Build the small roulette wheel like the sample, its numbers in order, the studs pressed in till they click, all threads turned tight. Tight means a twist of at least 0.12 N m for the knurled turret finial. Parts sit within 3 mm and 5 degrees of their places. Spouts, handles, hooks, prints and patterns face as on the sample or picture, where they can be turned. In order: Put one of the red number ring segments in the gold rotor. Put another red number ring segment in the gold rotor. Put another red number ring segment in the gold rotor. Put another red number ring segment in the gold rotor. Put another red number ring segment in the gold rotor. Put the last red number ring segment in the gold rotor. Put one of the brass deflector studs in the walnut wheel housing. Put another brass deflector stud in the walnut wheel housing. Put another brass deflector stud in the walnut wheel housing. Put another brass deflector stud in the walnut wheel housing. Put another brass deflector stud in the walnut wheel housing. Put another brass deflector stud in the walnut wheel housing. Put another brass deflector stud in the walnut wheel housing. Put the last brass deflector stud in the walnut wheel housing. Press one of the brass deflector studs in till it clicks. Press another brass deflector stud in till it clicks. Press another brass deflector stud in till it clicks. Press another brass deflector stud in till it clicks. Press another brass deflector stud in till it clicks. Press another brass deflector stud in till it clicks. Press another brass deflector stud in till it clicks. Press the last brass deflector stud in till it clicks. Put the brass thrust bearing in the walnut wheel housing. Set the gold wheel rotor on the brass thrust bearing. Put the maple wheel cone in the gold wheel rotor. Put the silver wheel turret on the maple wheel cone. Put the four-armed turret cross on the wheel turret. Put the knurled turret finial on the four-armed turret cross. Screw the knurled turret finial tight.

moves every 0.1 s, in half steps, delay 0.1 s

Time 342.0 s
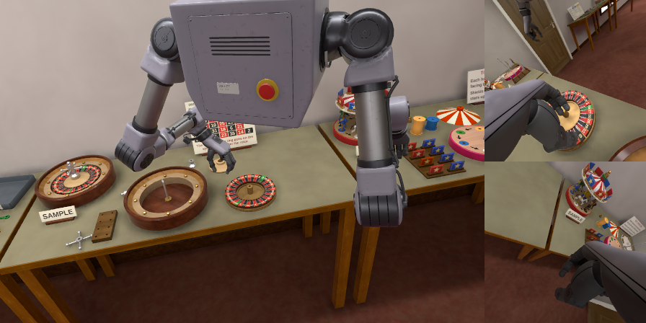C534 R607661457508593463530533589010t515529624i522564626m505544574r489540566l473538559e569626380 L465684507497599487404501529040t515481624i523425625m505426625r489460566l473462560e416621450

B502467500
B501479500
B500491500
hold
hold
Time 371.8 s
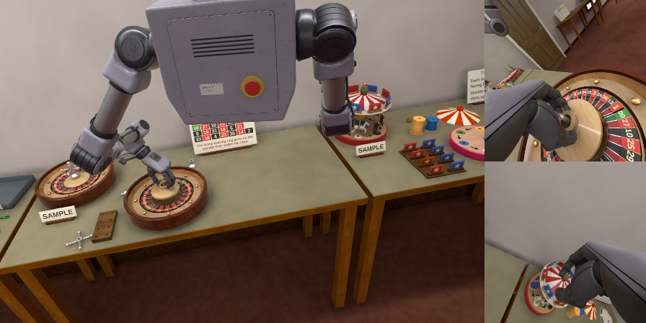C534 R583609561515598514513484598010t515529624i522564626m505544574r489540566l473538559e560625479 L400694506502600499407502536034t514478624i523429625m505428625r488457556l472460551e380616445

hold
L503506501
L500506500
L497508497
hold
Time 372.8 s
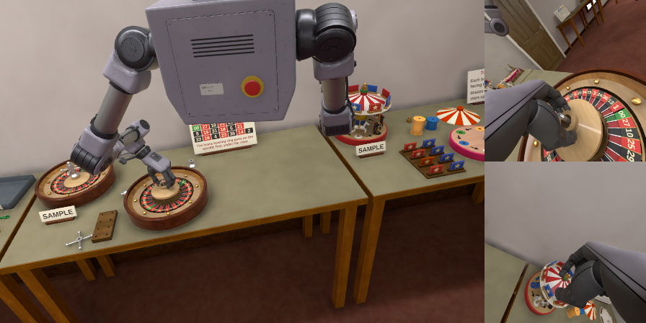C534 R583609561515598514513484598010t515529624i522564626m505544574r489540566l473538559e561625479 L400694506502600499407502536034t514478624i523429625m505428625r488457556l472460551e378615444

L500466500
L500464500
L500466500
L500468500
L498468501
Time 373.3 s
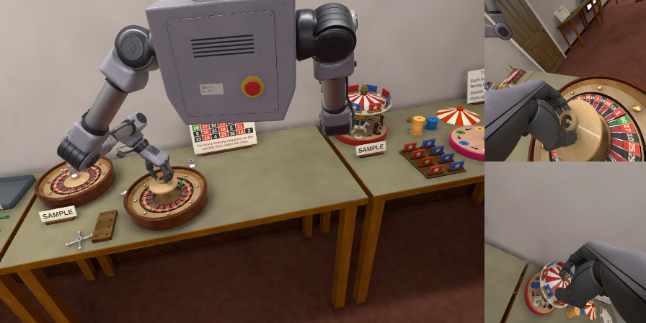C534 R583609561515598514513484598010t515529624i522564626m505544574r489540566l473538559e561625479 L400685506501600499407501536034t514478624i523429625m505428625r488457556l472460551e371608444

L498468501
L500470500
L502476499
L503482497
L503492497
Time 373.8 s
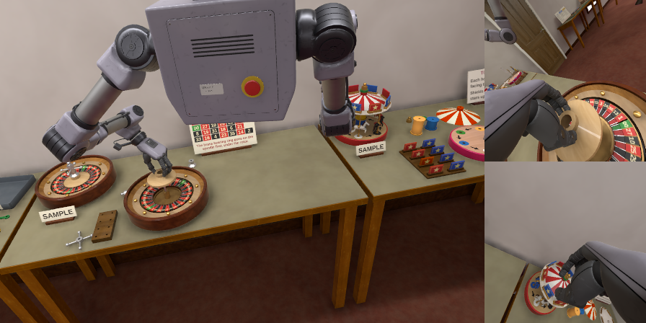C534 R583609561515598514513484598010t515529624i522564626m505544574r489540566l473538559e561625479 L400678506501600499407501536034t514478624i523429625m505428625r488457556l472460551e365601444

hold
hold
hold
hold
L496518501
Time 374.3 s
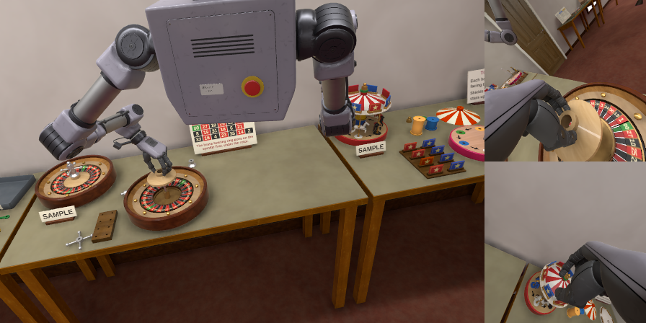C534 R583609561515598514513484598010t515529624i522564626m505544574r489540566l473538559e561625479 L400677506501600499407502536034t514478624i523429625m505428625r488457556l472460551e365601444

L497540503
L501550502
L500546500
L497538499
L500530500
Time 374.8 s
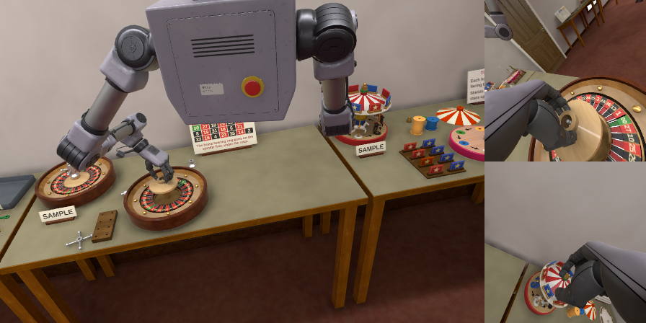C534 R583609561515598514513484598010t515529624i522564626m505544574r489540566l473538559e560625479 L399688506502600499407502536034t514478624i523429625m505428625r488457556l472460551e375611444

L500524500
L500518500
L500514500
L501510502
L500508500
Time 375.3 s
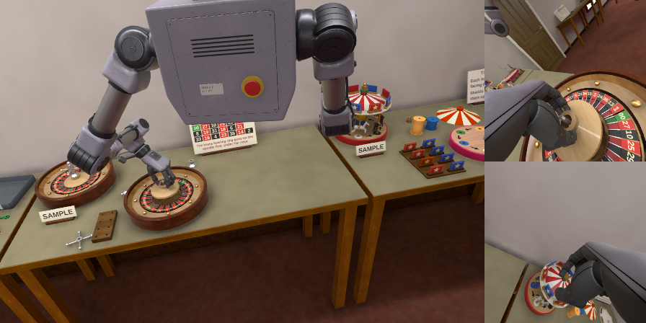C534 R583609561515598514513484598010t515529624i522564626m505544574r489540566l473538559e560625479 L400693506502600499407502536034t514478624i523429625m505428625r488457556l472460551e379615444

L500508500
L500508500
L500508500
L500506500
hold
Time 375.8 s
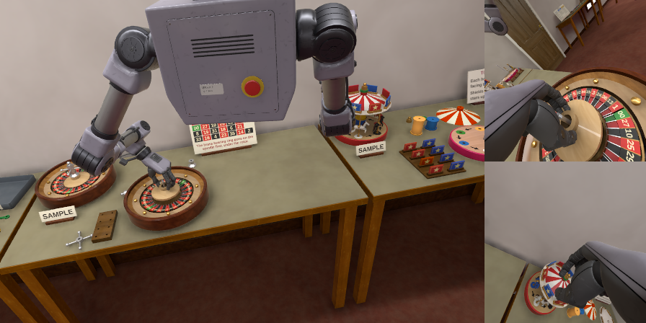C534 R583609561515598514513484598010t515529624i522564626m505544574r489540566l473538559e560625479 L400696506502600499407502536034t514478624i523429625m505428625r488457556l472460551e381616445

hold
Lt504479495i499511497
hold
hold
L498510501
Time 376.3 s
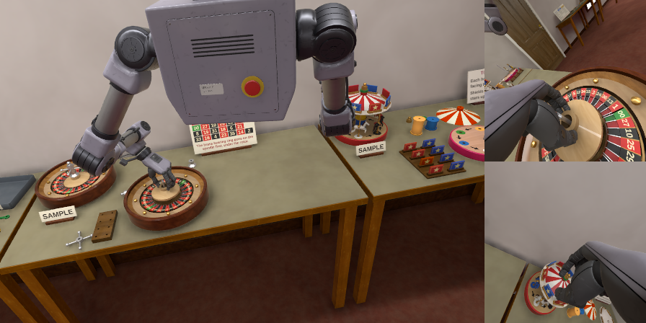C534 R583609561515598514513484598010t515529624i522564626m505544574r489540566l473538559e561625479 L400696506501600499407502536034t516479624i523429625m505429625r488457556l472460551e381617445

L498522501t501478494
L502524499
L502520499
L500514500
L500510500
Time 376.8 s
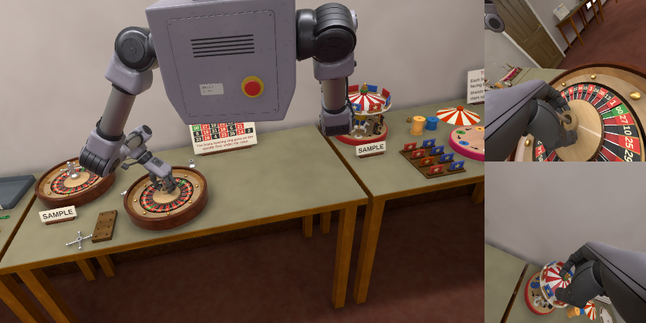C534 R583609561515598514513484598010t515529624i522564626m505544574r489540566l473538559e560625479 L400701506502600499407502536034t515478624i523429625m505429625r488457556l472460551e384619446

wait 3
Lt501484496i500508498m500508498
Lt500494499i500503499m500503499
Lt500501500i500499500m500499500
hold
Li500499500m500499500
Lt500501500i500499500m500499500
Lt500503500i500497500m500497500
Lt500507500i501494500m500494500r500501503l500501502
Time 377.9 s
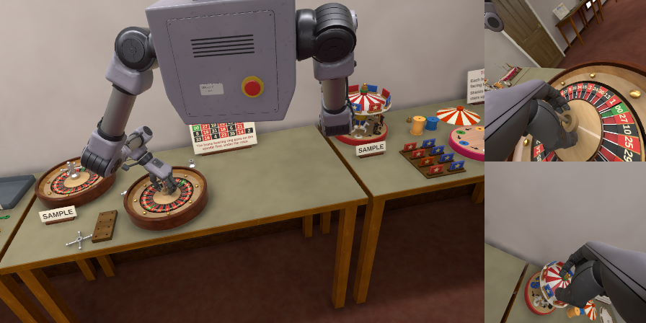C534 R583609561515598514513484598010t515529624i522564626m505544574r489540566l473538559e561625479 L400702506501600499407502536040t515481624i523426625m505426625r488457556l472460551e385620446

Li501494500m500494500r500502506l501502505
Lt500504500r500503507l501502506
Lt500501500i500498500r500501506l500501505
Lr500500504l500500504
Lr500500503
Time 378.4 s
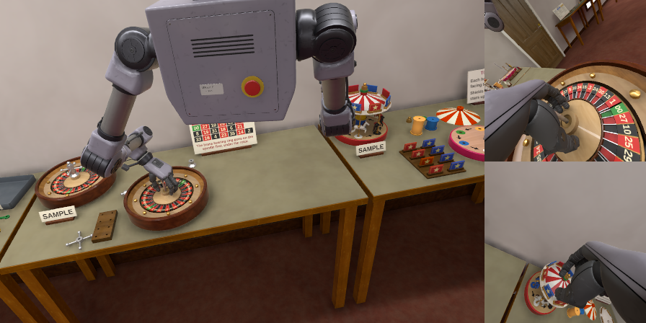C534 R583609561515598514513484598010t515529624i522564626m505544574r489540566l473538559e561625479 L400702506501600499407502536052t515487624i523420625m505420625r489460564l473462558e385620446

hold
hold
L500482500t500496500i500503500m500504500
L499458503t500495500i500505500m500505500
L496432501t500495500m500505500
L499418503500498500500i500501500m500501500
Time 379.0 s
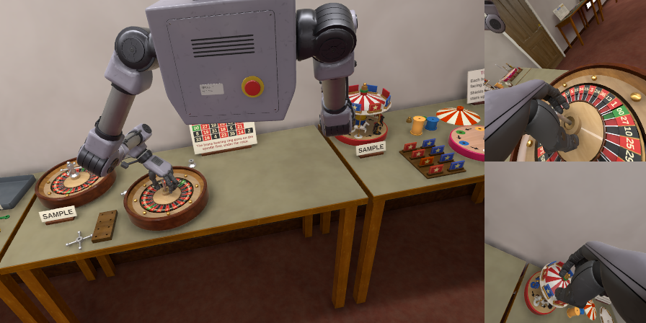C534 R583609561515598514513484598010t515529624i522564626m505544574r489540566l473538559e561625479 L400696506501600499407501535045t515484624i523423625m505424625r489460566l473462559e379615444

L504436509499486498500t501491499i500504500m500504499r500500498l500500499
L508464521499474498500t500499500i500501500m500501500r500500501l500501500
L510486533499466498500t500494499i500504500m500504499r500500499
L512498538500464500500t500503500i500499500m500499500r500500501l500500501
L512502543502464499500
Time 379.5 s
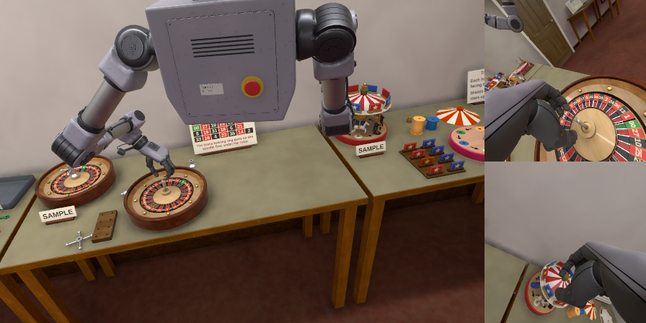C534 R583609561515598514513484598010t515529624i522564626m505544574r489540566l473538559e561625479 L401684511502600499401502517035t515477624i523427625m505427625r489460565l473463559e371608444

L512504544502464499500
L513504546500462500500
L513506546500464500500
L514506548502464499500
L513506546502464499500
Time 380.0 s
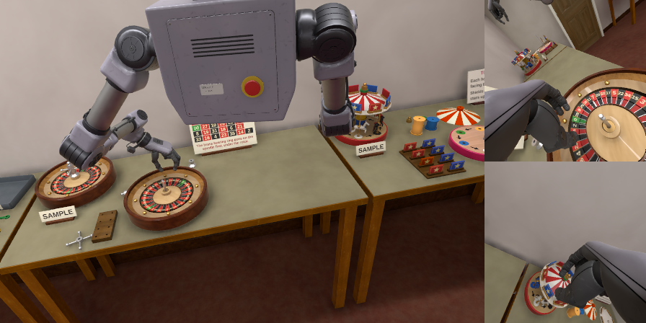C534 R583609561515598514513484598010t515529624i522564626m505544574r489540566l473538559e560625479 L404685523502600500401502483040t515480624i523425625m505426625r489460566l473462560e376613446

L514508548500464500500
L514508548501464502500
L514508548501464502500
L514508548502464499500
L516508548502464499500
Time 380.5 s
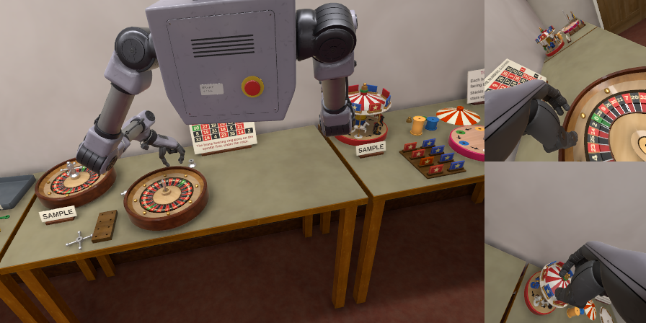C534 R583609561515598514513484598010t515529624i522564626m505544574r489540566l473538559e560625479 L408687536502600500412502452040t515480624i523425625m505426625r489460566l473462560e385620449

L516510548501464502500
L514512548501462502500
L514510550500462500500
L513512546500464500500
L513514546501464502500
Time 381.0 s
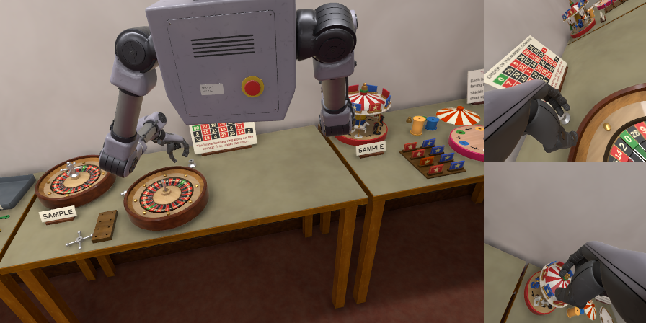C534 R583609561515598514513484598010t515529624i522564626m505544574r489540566l473538559e560625479 L411690549502600501434502425040t515480624i523425625m505426625r489460566l473462560e398627454

L512514544501466502500
L513516546501464502500
L512518544501464502500
L514522542503464501500
L511526534503468501500
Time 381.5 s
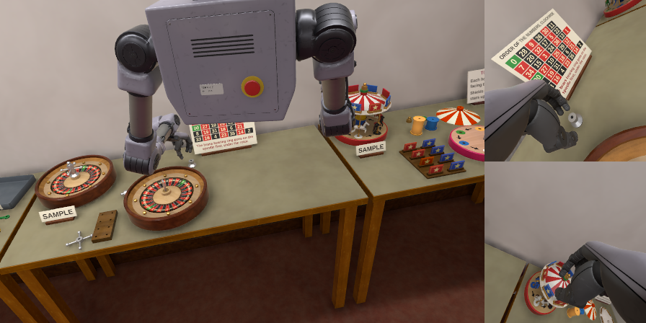C534 R583609561515598514513484598010t515529624i522564626m505544574r489540566l473538559e560625479 L415694561501600501462501408040t515480624i523425625m505426625r489460566l473462560e412632461

L508530527501472502500
L504532518501480502500
L504532509500486500500
L501524504
L500516500
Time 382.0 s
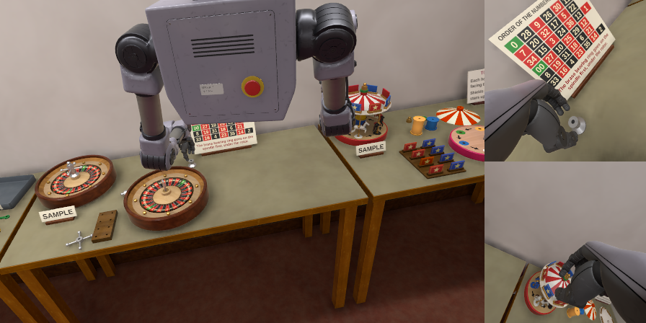C534 R583609561515598514513484598010t515529624i522564626m505544574r489540566l473538559e560625479 L417702567501600502481502402040t515480624i523425625m505426625r489460566l473462560e420633465

L500508500501500502500
hold
L500500500
hold
hold
L500514511
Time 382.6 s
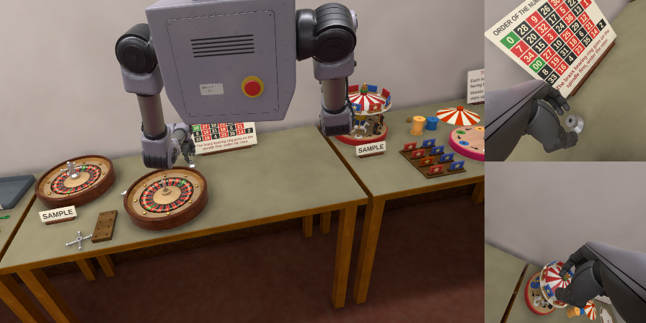C534 R583609561515598514513484598010t515529624i522564626m505544574r489540566l473538559e561625479 L416704567500600502481502402040t515480624i523425625m505426625r489460566l473462560e420633466

L500528522
L500532522
L499530509
L500526500
L502516499
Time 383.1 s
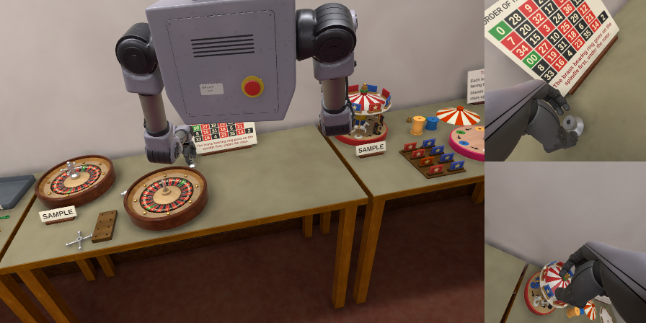C534 R583609561515598514513484598010t515529624i522564626m505544574r489540566l473538559e560625479 L416711570500600502481502402040t515480624i523425625m505426625r489460566l473462560e422632473

L502508499
hold
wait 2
Lt500497500i500503500m500503500
Lt500495500i500505500m500504500
Lm500504500
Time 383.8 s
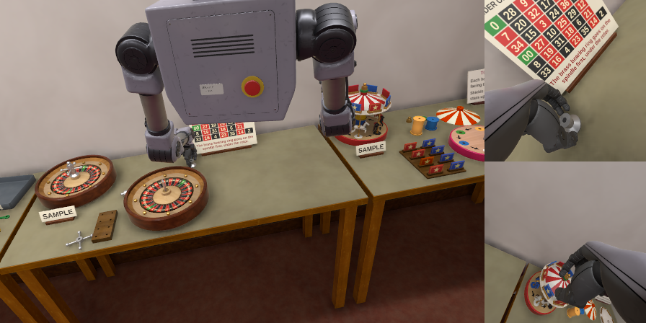C534 R583609561515598514513484598010t515529624i522564626m505544574r489540566l473538559e561625479 L416712570500600502481502402037t515479624i523427625m505427625r489460566l473462560e422632473

Lt500496500i500505500m500504500
Lt500497500i500505500m500504500
Lt500497500i500505500m500504500
Lt500497500i500505500m500504500
Lt500497500i500505500m500504500
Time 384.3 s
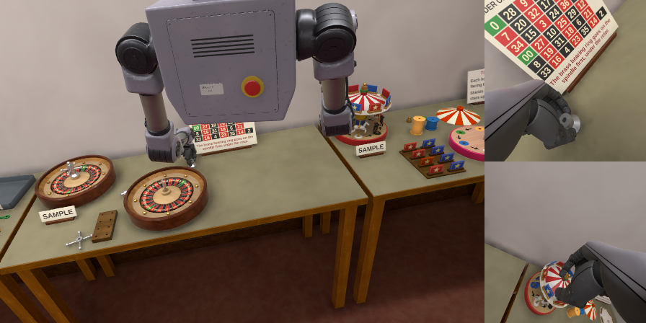C534 R583609561515598514513484598010t515529624i522564626m505544574r489540566l473538559e561625479 L416712570500600502481502402024t515473624i522435625m505434625r489460566l473462560e422632473

Lt500497500i500505500m500504500
Lt500497500i500505500m500504500
Lt500496500i500503500m500504500
Lt500501500i500500499m500504500
Li500500499m500504500
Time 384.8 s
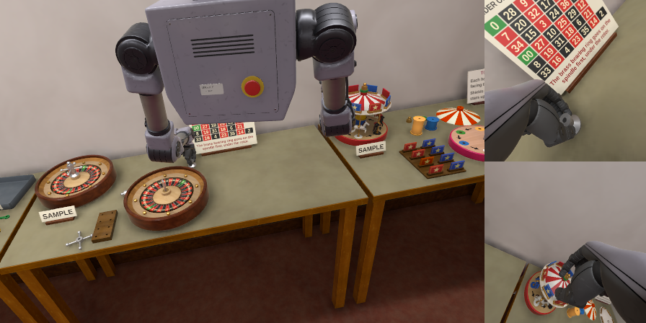C534 R583609561515598514513484598010t515529624i522564626m505544574r489540566l473538559e561625479 L416712570500600502481502402016t515470624i522439626m505440625r489460566l473462560e422632473

Lt500499500i500502500m500499500
Lt500490498i500506499m500503498r500500499l500500499
Lt501483496i499509498m500505497r500500497l500500497
Lt501490497i500506498m500504498
Lt501489497i499507498r500500497
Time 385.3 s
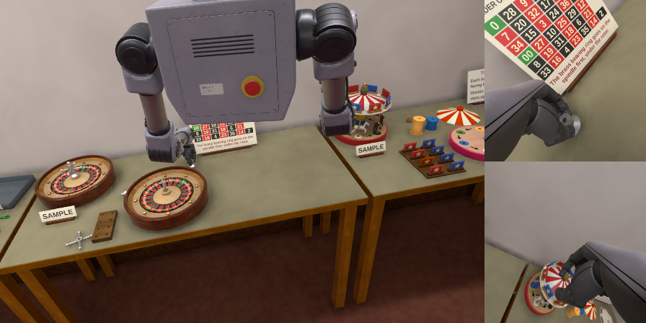C534 R583609561515598514513484598010t515529624i522564626m505544574r489540566l473538559e561625479 L416712570500600502481502402012t515469624i522440625m505441624r489460564l473462558e422632473

Lt502488496i499508497m500505498r500500497l500500498
Lt502486496i499509497l500500498
Lt502485496m500506498r500500497l500500498
L498488501i499509497r500499497l500500498
L498468501l500499498
